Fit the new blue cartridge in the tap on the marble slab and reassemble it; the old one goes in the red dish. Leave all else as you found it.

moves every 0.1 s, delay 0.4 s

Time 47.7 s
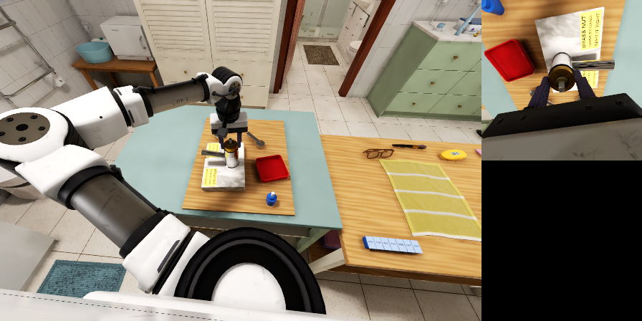C553 R491619356501600500405501470047e428549292

R498500501500440502500
R498500501499440501500
R497500501499443501510e506484499
R497500500499461501509
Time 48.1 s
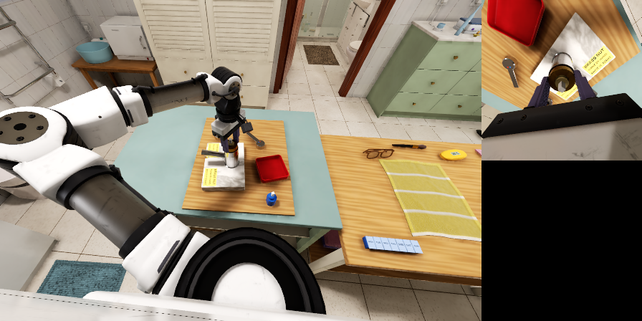C553 R491619357501600500458501409047e428549292

R497500500499480501500
hold
hold
hold
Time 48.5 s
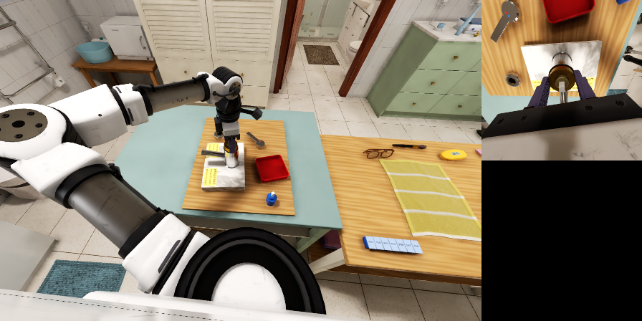C553 R491619357501600501535501406047e430545292

hold
hold
R500500500
hold
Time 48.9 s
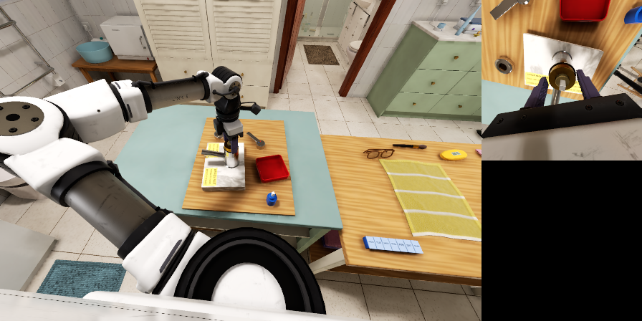C553 R491619357500600500544500410056e430544291

hold
R500500500500523500500
R500500500500546500500e496512502
R500500500500558499500
R500500500500558500500e495514501
R500500500500559500500
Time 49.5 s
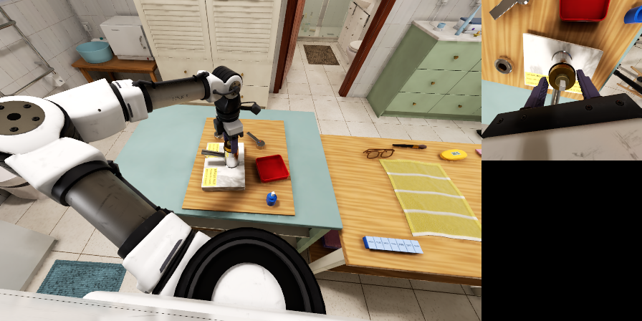C553 R491619357500600500542500409056e430545292

R500500500500559500500e497513502
R500501500500559499500
R500500500500559500500e498512502
R500500500500559500500
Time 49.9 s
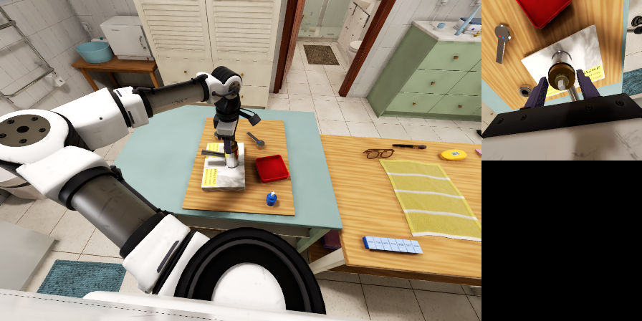C553 R491619357500600500465500406056e428552292

R501500500500558500500e499510502
R500500500500558500500
R500500500500559500500e499510502
R500500500500559500500
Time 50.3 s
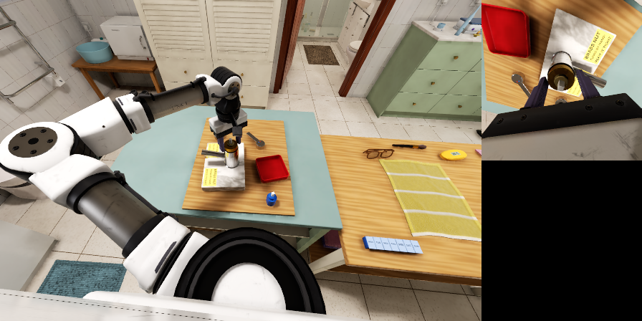C553 R491619357500600500407500463056e426558293

R500500500500559500500e499508501
R500500500500559500500
R500500500500559500500e500508502
R500500500500559500500
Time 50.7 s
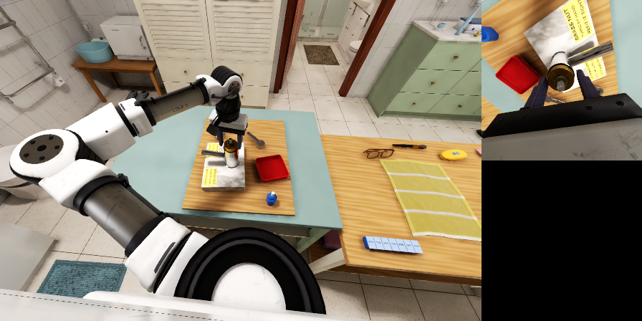C553 R491619357500600500410500543056e426562294

R500500500500559500500e500506501
R500500500500558500500
R500500500500558499500e500507501
R500500500500559499500
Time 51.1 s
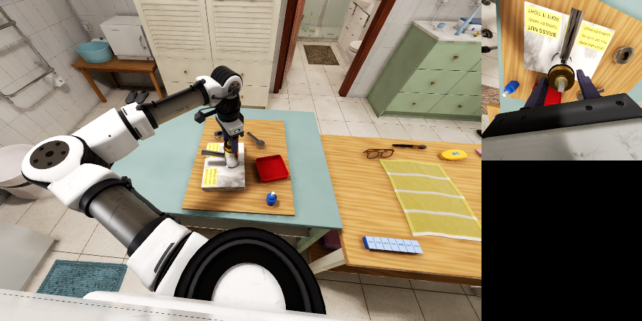C553 R491619357500600500471500596056e426566294

R500500500500559500500e500506501
R501501500500559500500
R500500500500559500500e501503501
R500500500500559500500
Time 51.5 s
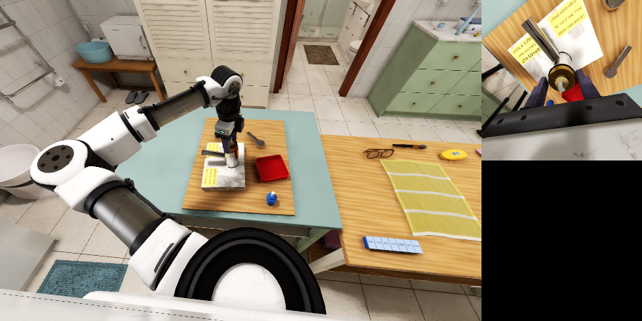C553 R491619357500600500551500586056e425570295

R499500500500558500500e500503500
R500500500500558499500
R500500500500555500460e500505501
R500500500500538500460
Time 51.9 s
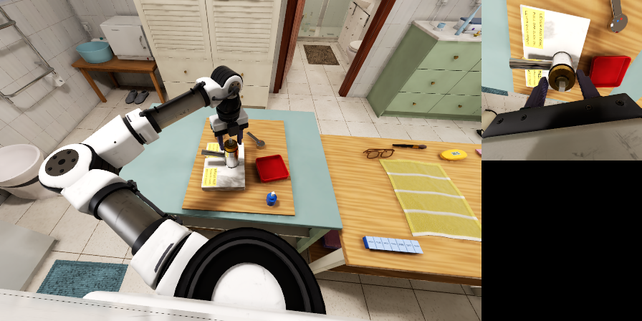C553 R491618357500600500598500521056e426571295

R500500500500519500460
R499501500500505500460
R499501500500501500490
R499501500500499500490
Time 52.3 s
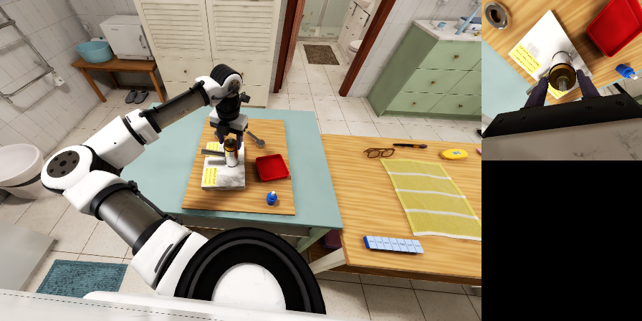C553 R491619357500600500584500446055e426573296

R499501500500499500490
hold
hold
hold
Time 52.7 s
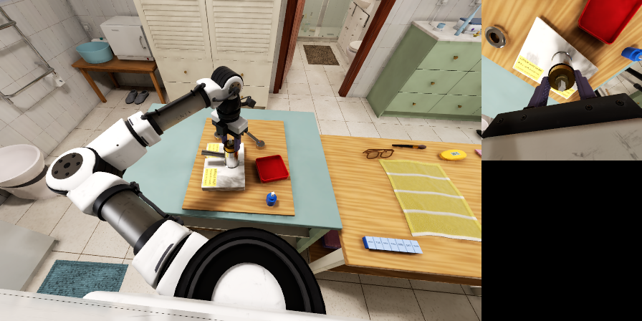C553 R491619357500600500579500438047e426574296

R498501500500476500500e499496498
R499501500500453500500
R499501500500441500500e500493499
R499501500500440500500
R499501500500440500500e500493499
R499501500499441500500
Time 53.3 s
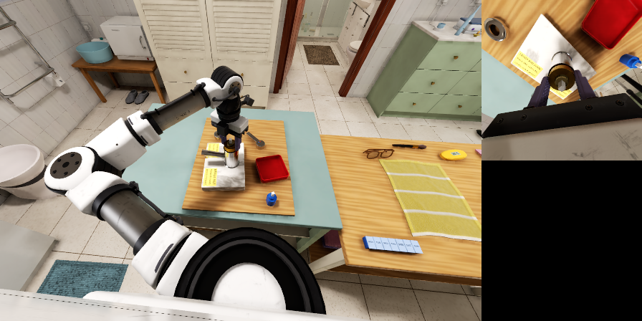C553 R491619357500600500593500464047e426573295

R499501500499441500500e500493499
R499501500500441501500
R499501500500441501500e500492499
R500501500500441501500
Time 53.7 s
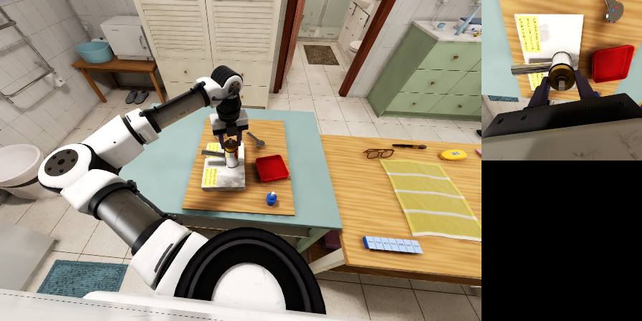C553 R491619357500600500589500545047e425571295

R500501500499441501500e501490500
R500501500499441500500
R500501500499441500500e501490499
R500501500499441500500
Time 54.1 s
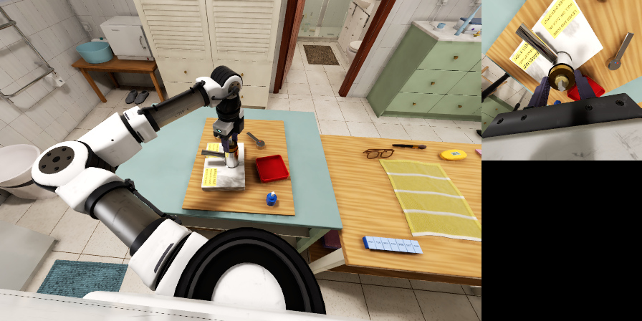C553 R491619357500600500527500596047e425568295

R500501500499441500500e502489500
R500501500499441500500
R500501501499441500500
R500501501499441500500e502490500
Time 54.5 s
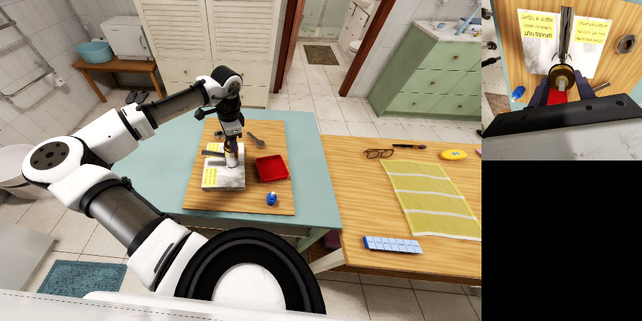C553 R491618357500600501448500585047e426564294

R500501501500441500500
R500501501500441500500e502487498
R500501501500441500500
R500501501500441501500e502486498
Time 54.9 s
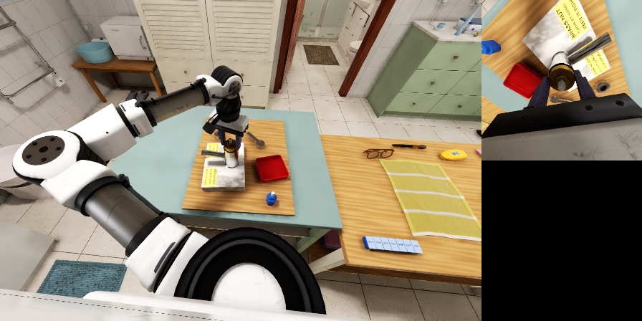C553 R491619357500600500402500519047e426560294

R499501500500441501500
R499501500500441501500e504485499
R499501500500441501500
R499501500499441501500e505483499
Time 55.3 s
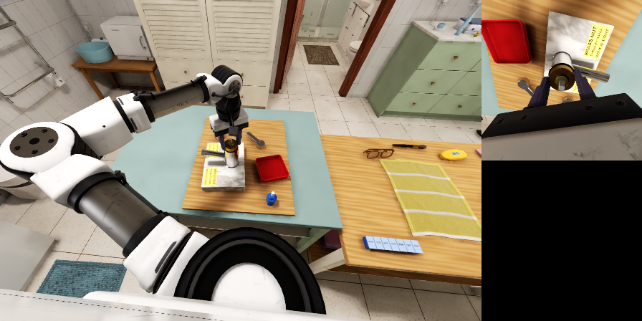C553 R491618357501600500420501440047e427555293

R500501500499441501500
R500501500499445501510e506483499
R499501500499463500509
R499501500499482500500
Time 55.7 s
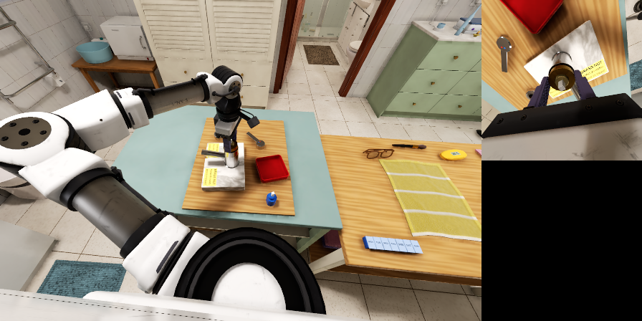C553 R491618357500600501490501401047e428550292

hold
hold
R501500499500500500500
hold
